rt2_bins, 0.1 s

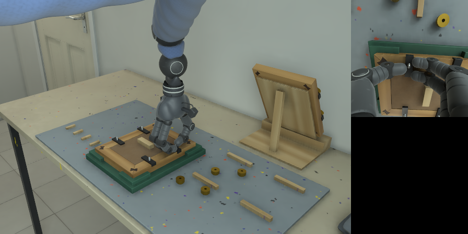R 775 -236 56, 0 1 -100, -100 0 0, 9, tips 0 -17 159, 15 14 160, -15 14 160. Base. Camera 154 -921 614, 61 66 -44, 73 -68 -1

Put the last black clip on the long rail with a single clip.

0 128 128 128 128 128 128 255 128 126 129 128 129 129 128 130 129 128 128 128
